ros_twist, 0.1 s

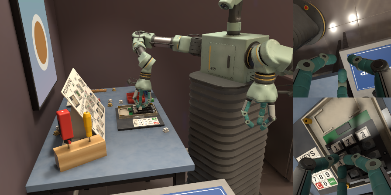R 413 -271 920, 25 4 -97, -96 -8 -25, 11, tips 0 -15 146, 9 6 144, -13 7 145. L 342 383 1048, 0 0 -100, 17 99 0, 25, tips 0 20 147, 18 -10 147, -18 -10 147. Base. Camera 1069 823 1446, -50 -79 -35, -83 55 -4

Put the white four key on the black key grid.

right_twist: {linear: {x: 0.002, y: -0.001, z: -0.005}, angular: {x: 0.13, y: -0.21, z: 0.09}}
right_gripper: {position: 0.000}
right_thumb: {thumb_x: 0.000, thumb_y: 0.000, thumb_z: 0.000}
right_index: {index_x: 0.000, index_y: 0.000, index_z: 0.000}
right_middle: {middle_x: 0.000, middle_y: 0.000, middle_z: 0.000}
left_twist: {linear: {x: 0.000, y: 0.000, z: 0.000}, angular: {x: 0.00, y: 0.00, z: 0.00}}
left_gripper: {position: 0.025}
left_thumb: {thumb_x: 0.000, thumb_y: 0.000, thumb_z: 0.000}
left_index: {index_x: 0.000, index_y: 0.000, index_z: 0.000}
left_middle: {middle_x: 0.000, middle_y: 0.000, middle_z: 0.000}
cmd_vel: {linear: {x: 0.000, y: 0.000}, angular: {z: 0.00}}
